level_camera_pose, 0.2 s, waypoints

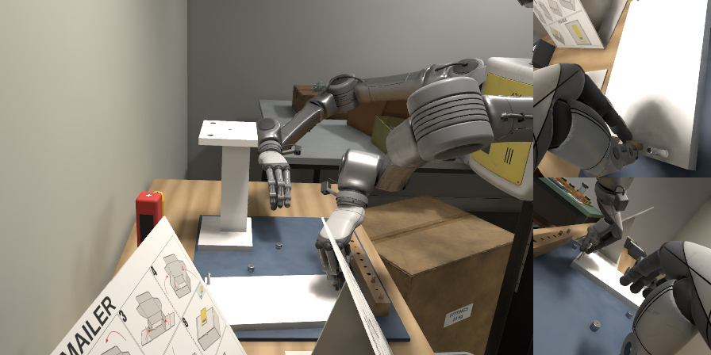R 62 496 1147, 4 88 -47, 11 -48 -87, 98, tips 9 -6 134, 25 109 135, 7 108 136, -11 109 131. L 177 537 874, 21 97 -14, 62 -2 79, 0, tips 17 -40 134, 18 -60 135, 7 -48 70, -11 -45 62. Base. Camera 590, 2 35 94, 100 -6 0
R515624537504588453511452413098t500500500i500500500m500500500r500500500 L544634468521597486562498579000t500500500i500500500m500500500r500500500 B500500500

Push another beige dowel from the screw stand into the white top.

Rt500499500 Lm500501501
